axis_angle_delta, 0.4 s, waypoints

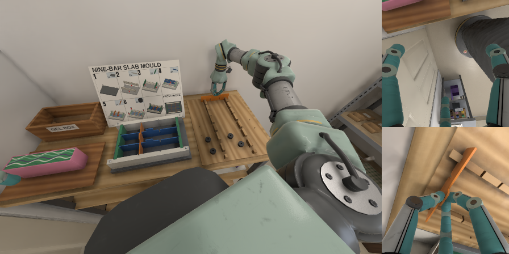R 601 -485 69, 0 0 -100, -95 31 0, 1, tips 0 -10 147, 6 5 146, -6 5 147. L 315 302 299, 0 0 -100, 0 -100 0, 142, tips 0 82 147, 71 -41 147, -71 -41 147. Base. Head -28 50. Camera 93 -37 540, 56 -30 -77, -47 -88 0

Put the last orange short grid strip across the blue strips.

right position: -0.1 0.2 4.8; gripper: 0.2; thumb: 0.0 1.6 -0.9; index: -1.4 -1.2 -1.1; middle: 1.4 -1.2 -1.1
left position: 0.0 0.0 0.0; rotation: -0.99 -0.13 0.00 0.1
base: 0.0 0.0 0.0
